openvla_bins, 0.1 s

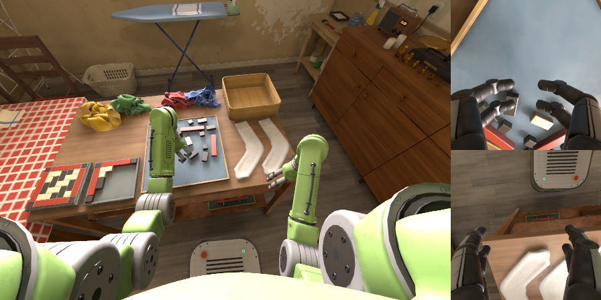R 260 136 713, 0 55 84, -100 6 -4, 126, tips 18 -74 147, 18 74 147, -18 74 147, -18 -74 147. L -221 27 813, 0 55 83, -80 -50 33, 33, tips 18 25 130, 18 -25 131, -18 -25 131, -18 25 131. Base. Camera 741, 0 -55 -84

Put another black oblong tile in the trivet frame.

128 128 128 128 128 128 255 128 128 128 128 128 128 128 128 128 128 128 128 140 126 133 128 133 136 69 128 128 128 128 128 128 128 128 128 128 128 128 128 128 128
